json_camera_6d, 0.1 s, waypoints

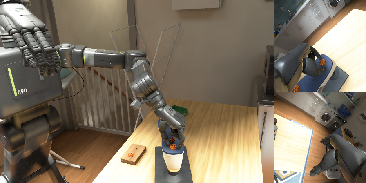R -222 -60 540, 6 93 35, 78 17 -60, 96, tips 15 -12 123, 21 106 124, 4 106 125, -13 107 122, -28 104 102. L 122 180 812, 6 93 35, -87 -12 48, 13, tips 14 -28 124, 16 -68 125, 6 -45 63, -10 -42 56, -22 -42 51. Base. Camera 1480, -6 -93 -35
{"right": {"position": [-0.222, -0.060, 0.540], "rotation": [0.622, -0.312, 0.719, 0.781, 0.173, -0.600], "gripper": 0.096, "thumb": [0.015, -0.012, 0.123], "index": [0.021, 0.106, 0.124], "middle": [0.004, 0.106, 0.125], "ring": [-0.013, 0.107, 0.122], "little": [-0.028, 0.104, 0.102]}, "left": {"position": [0.122, 0.180, 0.812], "rotation": [-0.492, 0.334, -0.804, -0.869, -0.124, 0.480], "gripper": 0.013, "thumb": [0.014, -0.028, 0.124], "index": [0.016, -0.068, 0.125], "middle": [0.006, -0.045, 0.063], "ring": [-0.010, -0.042, 0.056], "little": [-0.022, -0.042, 0.051]}, "base": [0.000, 0.000, 0.000]}

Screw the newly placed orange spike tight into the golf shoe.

{"right": {"position": [-0.223, -0.060, 0.540], "rotation": [0.621, -0.314, 0.718, 0.782, 0.176, -0.599], "gripper": 0.096, "thumb": [0.015, -0.012, 0.123], "index": [0.021, 0.106, 0.124], "middle": [0.004, 0.106, 0.125], "ring": [-0.013, 0.107, 0.122], "little": [-0.028, 0.104, 0.102]}, "left": {"position": [0.123, 0.180, 0.811], "rotation": [0.000, 0.350, -0.937, -0.998, 0.059, 0.023], "gripper": 0.013, "thumb": [0.015, -0.028, 0.124], "index": [0.015, -0.068, 0.125], "middle": [0.006, -0.045, 0.063], "ring": [-0.011, -0.042, 0.057], "little": [-0.022, -0.042, 0.051]}, "base": [0.000, 0.000, 0.000]}
